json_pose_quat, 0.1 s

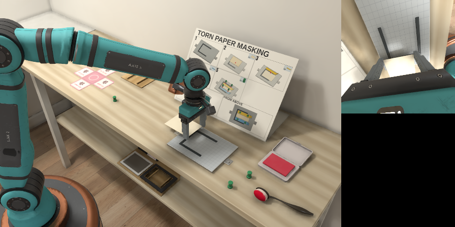R 622 -343 39, -2 -2 -100, -99 -14 2, 81. Camera 37 -980 808, 47 62 -63, 78 -63 -4
{"arm": {"position": [0.622, -0.343, 0.039], "rotation": [0.016, 0.754, -0.657, 0.000], "gripper": 0.081}}

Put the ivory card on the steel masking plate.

{"arm": {"position": [0.619, -0.410, 0.040], "rotation": [0.020, 0.754, -0.657, 0.002], "gripper": 0.080}}
